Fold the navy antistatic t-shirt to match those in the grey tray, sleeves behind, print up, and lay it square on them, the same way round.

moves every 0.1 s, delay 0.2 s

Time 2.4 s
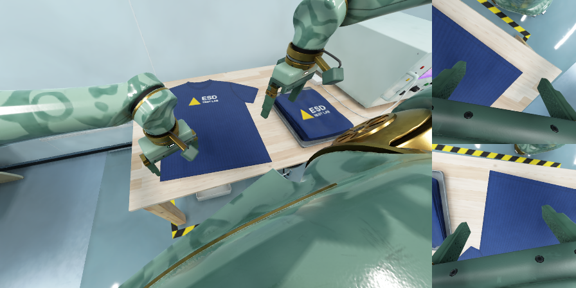C555 R547571332500600500419500442110e606492299 L471593300500600500419500442110e410525263 E464555

hold
E510500
E536500
E569500
E597500
E609501
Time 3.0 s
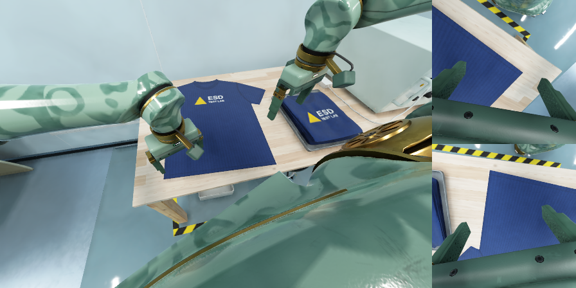C555 R564571322500600500410500457110e617492279 L484593304500600500410500457110e417525279 E475555

E601501
E574500
hold
hold
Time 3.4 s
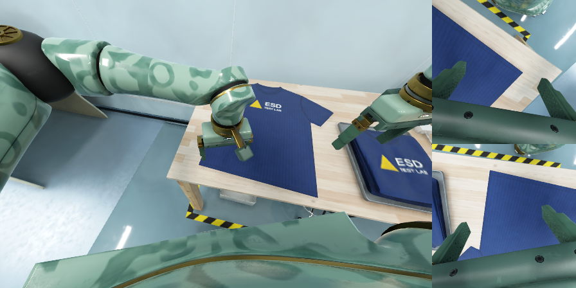C556 R593571292500600500400500494110e626492232 L512593304500600500400500494110e441525306 E497556

hold
hold
hold
hold
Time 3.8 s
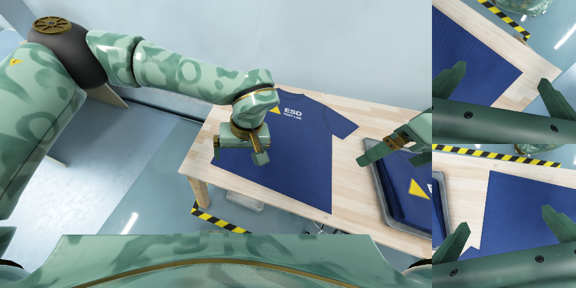C556 R596571286500600500400500500110e626492224 L516593303500600500400500500110e445525310 E500556

hold
B500502498
B499507493
B498514486
R498499499 L498499499 B496522479
B495530472
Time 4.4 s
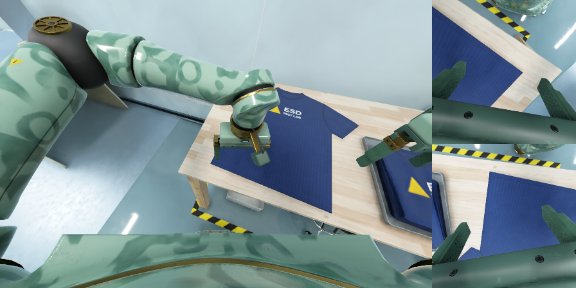C556 R596572286500600499400500500110e625492224 L516593303500600500400500500110e445525309 E500556

B495537466
B495542460
L499500500 B494547455
B494551452
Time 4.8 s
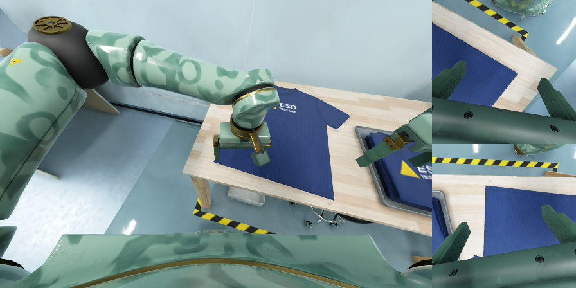C556 R596571286500600500400500500110e626492224 L516593303500600500400500500110e445525310 E500556

B493554448
B493556446
B493557446
B493557447
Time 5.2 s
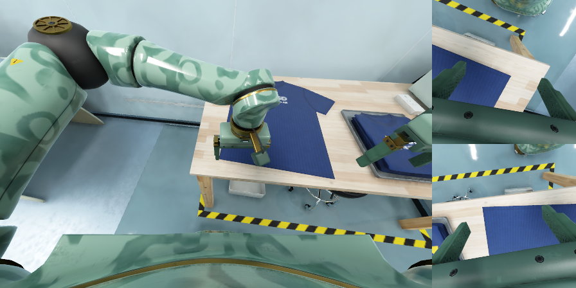C556 R596571286500600500400500500110e626492225 L516593303500600500400500500110e445525310 E500556

B493556447
B494554448
B494550452
B494546456
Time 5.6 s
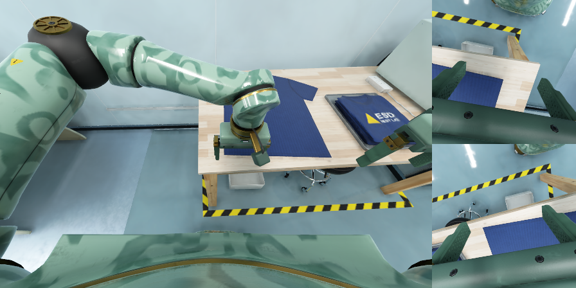C555 R596571286500600500400500500110e626492225 L516593303500600500400500500110e446525310 E500556

B495541462
B495534468
B496528473
B497521480
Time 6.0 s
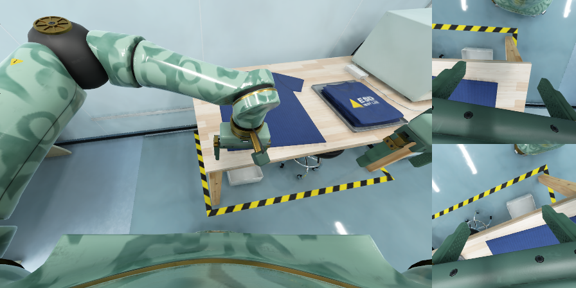C556 R596571286500600500400500500110e626492224 L516593303500600500400500500110e446525310 E500556

B498514487
hold
hold
hold
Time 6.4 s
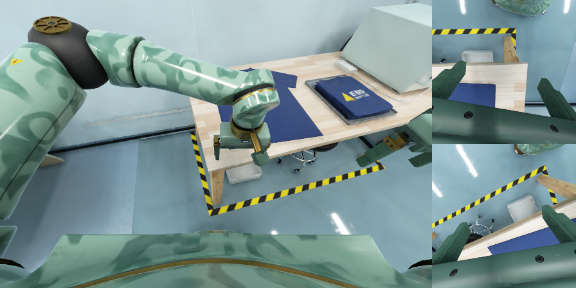C556 R596571286500600500400500500110e626492225 L516593303500600500400500500110e446525310 E500556

hold
hold
hold
B500503496
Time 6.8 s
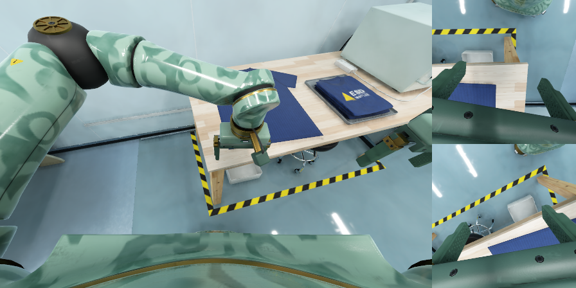C556 R596571286500600500400500500110e626492224 L516593303500600500400500500110e445525310 E500556

B501509489
B501517481
B502524474
B502530466
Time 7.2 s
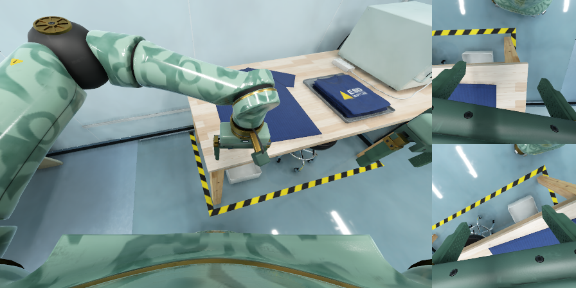C556 R596572286500600499400500500110e625492224 L516593303500600500400500500110e445525309 E500556

B503536459
B504543451
B505548446
B506552441
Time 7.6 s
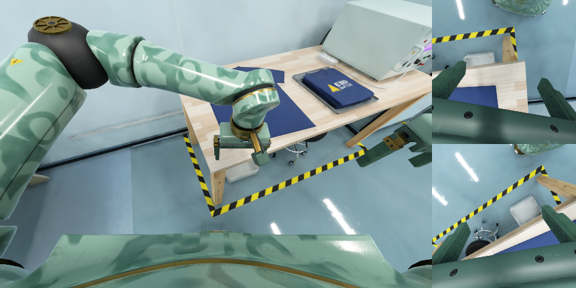C556 R596572286500600500400500500110e625492225 L516593303500600500400500500110e445525310 E500556

B506556437
B507560432
B507563429
B508565426
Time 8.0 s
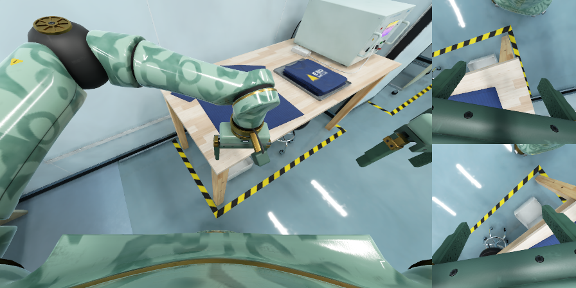C556 R596572286500600500400500500110e626492225 L516593303500600500400500500110e445525310 E500556

B508566425
B508565425
B508565425
B507565426
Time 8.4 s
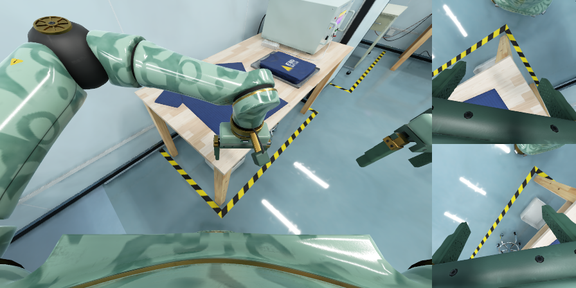C556 R596571286500600500400500500110e626492225 L516593303500600500400500500110e445525310 E500556

B507562430
B507559433
B506556436
B505552441
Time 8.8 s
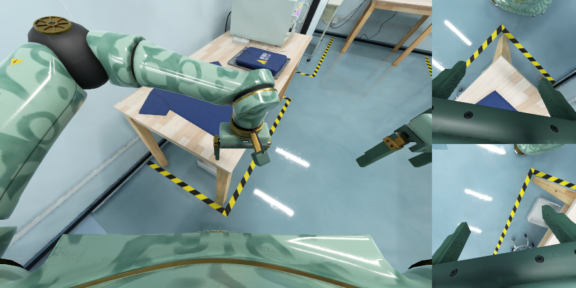C555 R596571286500600500400500500110e626492225 L516593303500600500400500500110e446525310 E500556

B505548445
B504542452
B503537459
B503531466
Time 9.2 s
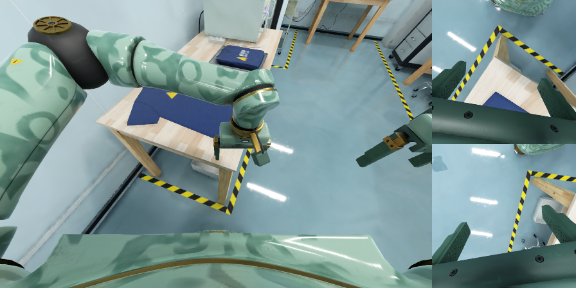C555 R596571286500600500400500500110e626492225 L516593303500600500400500500110e446525310 E500556

B502523473
B501516481
B500509490
B501505496
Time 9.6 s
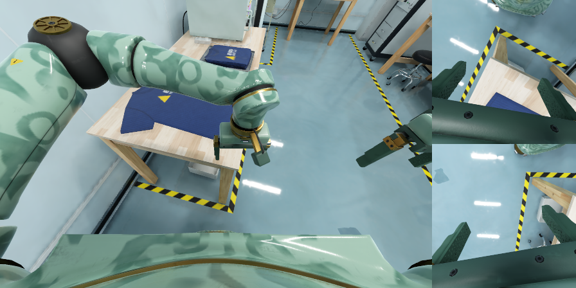C556 R596571286500600500400500500110e626492224 L516593303500600500400500500110e446525310 E500556

B503507496
B507515490
B511524484
B515532478
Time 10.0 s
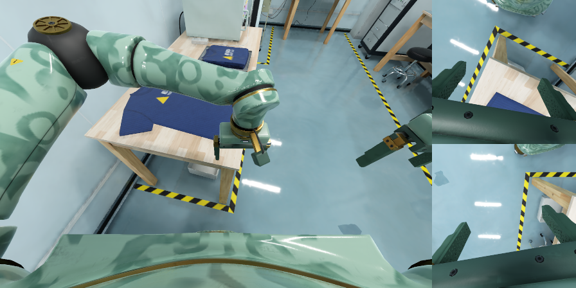C555 R596572286500600500400500500110e626492225 L516593303500600500400500500110e445525309 E500556

B519539474
B522547469
B524551466
B527556463
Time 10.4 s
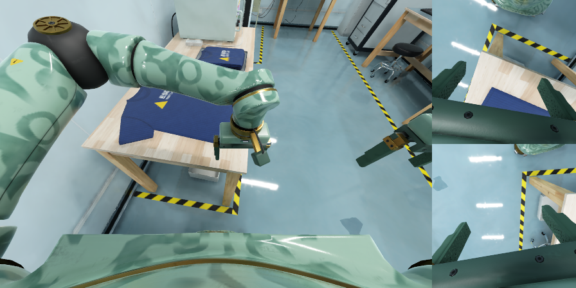C556 R596572286500600500400500500110e625492225 L516593303500600500400500500110e445525310 E500556

B529559461
B530560459
B529560459
B529560460
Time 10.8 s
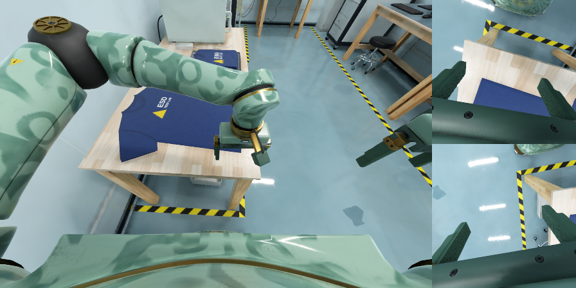C556 R596571286500600500400500500110e629492225 L516593303500600500400500500110e447525307 E500556

B528557462
B526554464
B523549468
B520543472
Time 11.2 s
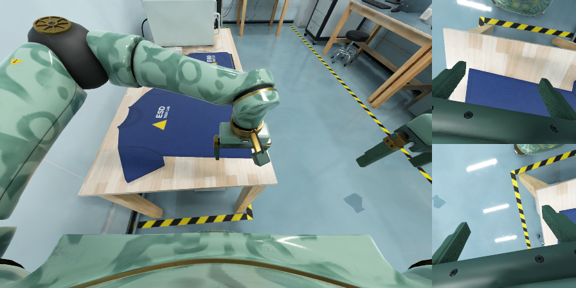C556 R596571286500600500400500500110e626492224 L516593303500600500400500500110e446525309 E500556

B517536476
B514528480
B510521486
B505512493
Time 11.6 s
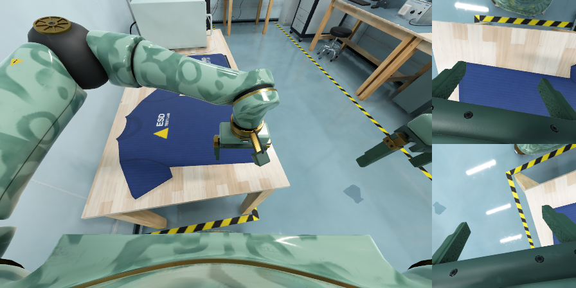C556 R596571286500600500400500500110e626492224 L516593303500600500400500500110e446525310 E500556

hold
hold
hold
hold
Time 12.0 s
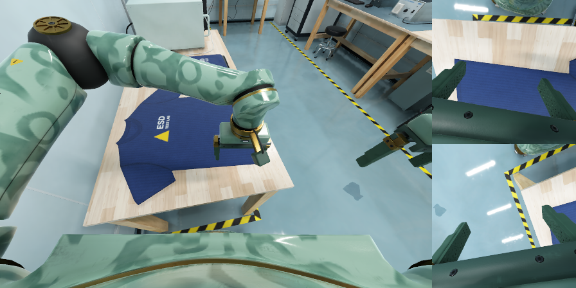C555 R596571286500600500400500500110e626492225 L516593303500600500400500500110e445525310 E500556

hold
hold
hold
hold
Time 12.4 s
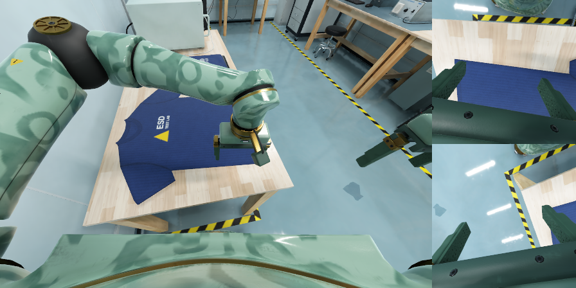C556 R596571286500600500400500500110e626492224 L516593303500600500400500500110e445525310 E500556

R500503500e500503501 L500503500e501499500
R499510500e500510501 L499510500e502501501
R500518500e499516502 L499518500e502507503
R500523501e499519503 L500524500499500500500e503512504
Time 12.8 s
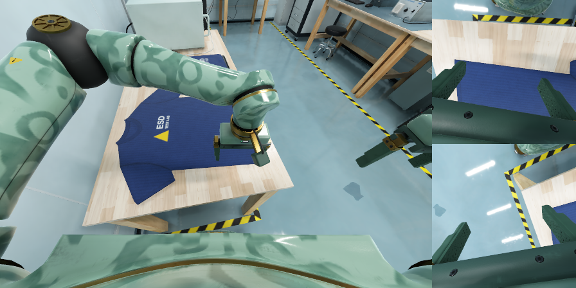C555 R596572285500600499400500500110e626492224 L516593303500600500400500500110e446523309 E500555

R500523501e499520503 L500523501e503514504
R500520500499500500500e499519501 L500520500e503514505
R500519499e498519500 L500519499e502515505
R500521499500500500500e501524499 L500521499e502517505
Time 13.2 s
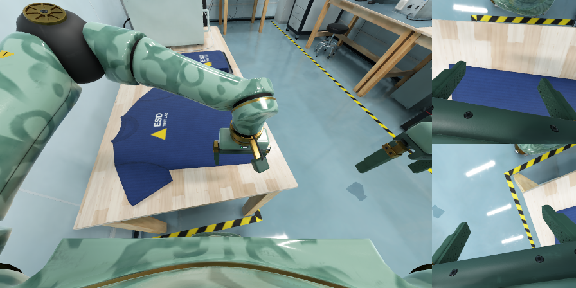C556 R596573283500600499400500500110e626492222 L516595300500600499400500500110e447520308 E500556

R500519500e502525498 L500519500e502515505
R499519500e498518500 L500519500e502514505
R499519501e495512503 L499518499e502513505
R499516502e495513503 L499513499e502510504
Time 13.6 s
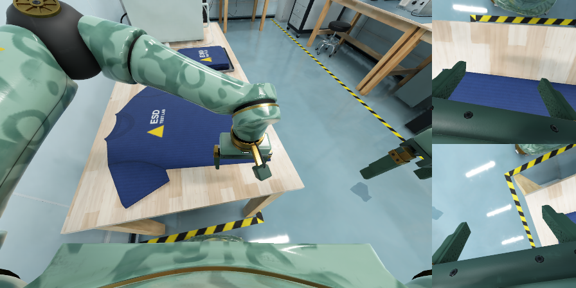C556 R596573279500600499400500500110e625492218 L516595296500600500400500500110e448518306 E500556

R500508501e496510500 L500505500501500500500e502504502
Re497504499 L500500499e501500500
hold
hold
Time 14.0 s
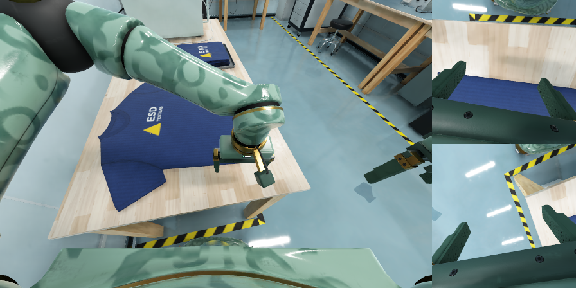C556 R596572277500600499400500500110e623490215 L516592293500600500400500500110e448514305 E500556

hold
hold
B501494500
B502483500
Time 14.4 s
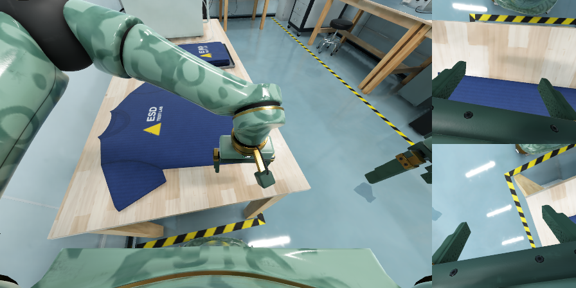C556 R596572277500600499400500500110e624490216 L516592293500600500400500500110e448514305 E500556

R502501500499500500500 B503471501
B504464501
B504464501
B504471500
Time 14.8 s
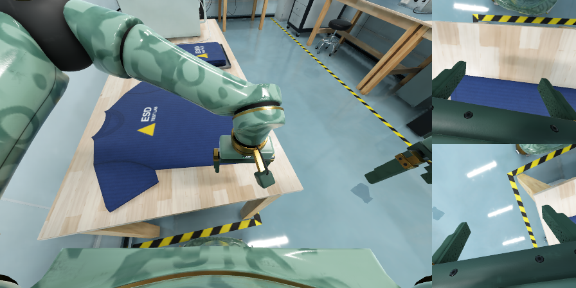C556 R596572277500600498400500500110e623490216 L516592293500600500400500500110e448514305 E500556

B502483500
hold
R497498499
hold
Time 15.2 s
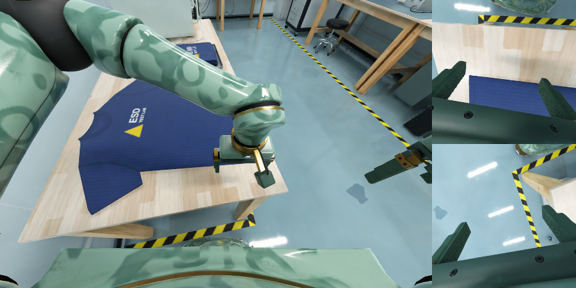C556 R596572277500600498400500500110e623490216 L516592293500600500400500500110e448514305 E500556

hold
hold
hold
hold
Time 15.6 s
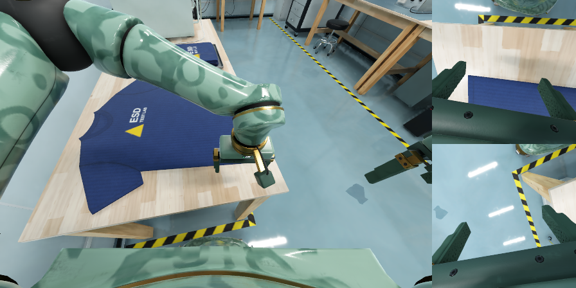C556 R596572277500600498400500500110e623490216 L516592293500600500400500500110e448514305 E500556

L482500503500494500460
L465501507500489500460
L458501509500487500460
L459502508500486500478
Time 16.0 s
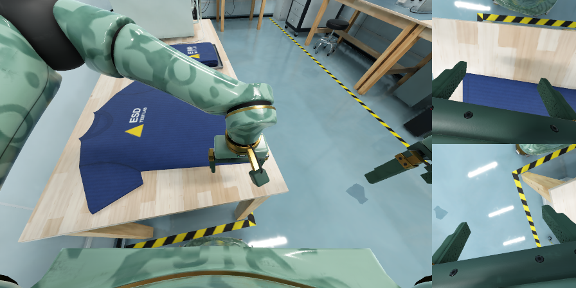C556 R596572277500600498400500500110e624490216 L506593295501600500401501489068e441514305 E500556

L459502508500486500500
L459501508500487501500
L459501508500487501500
L459501509500486500500
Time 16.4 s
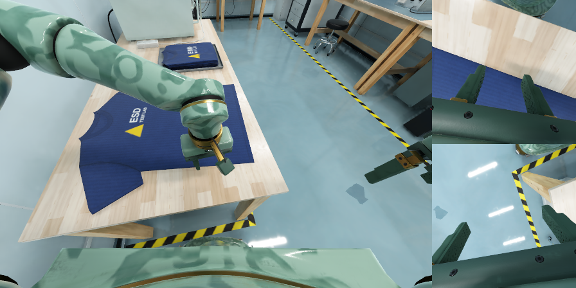C556 R596572277500600498400500500110e624490216 L488593299501600501405501469055e422514304 E500556

L459501509500486500500
L459502508500487501500
L460502508500487501500
L460501508500486501500
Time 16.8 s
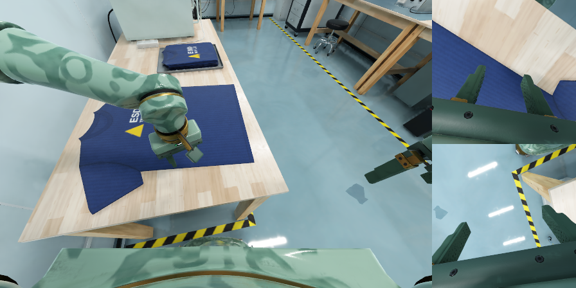C556 R596572277500600498400500500110e624490216 L472594303501600501412501452055e404514297 E500556

L460501508500487501500
L459501509500487500500
L459502509500486500500
L460502508500487501500
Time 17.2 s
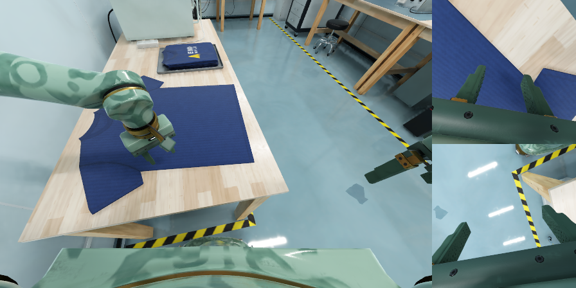C556 R596572277500600498400500500110e624490216 L452595307501600501426501433055e388516287 E500556

L460501508500487501500
L459501509500486500500
L459501509500486500500
L460501508500487501500
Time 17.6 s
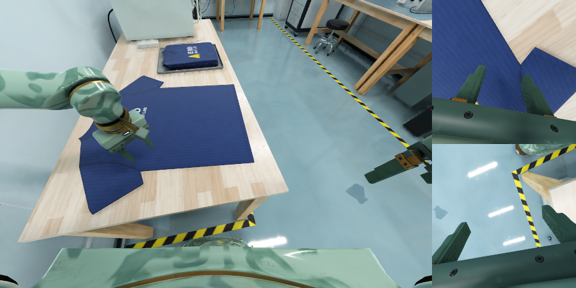C556 R596572277500600498400500500110e624490216 L436596311501600500439501421055e376519275 E500556

L460501509500487501500
L459502509500487501500e487512478
L460502509500487501500
L460502509500487501500
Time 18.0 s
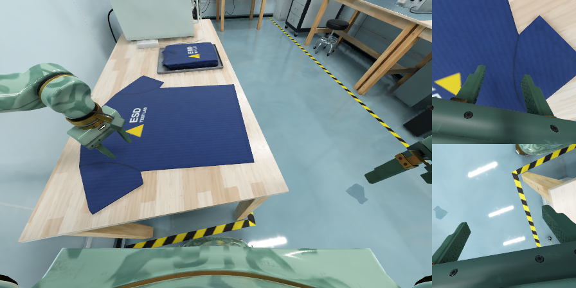C556 R596572277500600498400500500110e624490216 L418596315501600500456500410055e369523264 E500556

L460501509500487500500
L460501508500486500500
L459501508500486501500
L460501509500487501500
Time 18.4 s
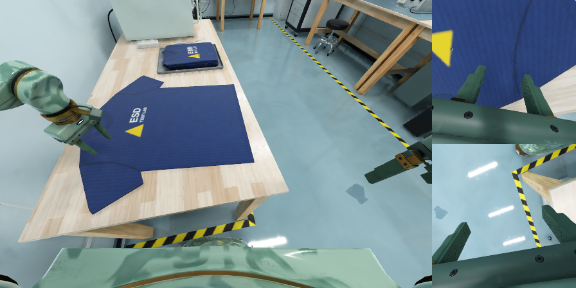C556 R596572277500600498400500500110e624490216 L400597319501600500476500403055e366527256 E500556

L460501509500487501500
L459501509500487501500
L459501509501487500500
L462501508501487500500
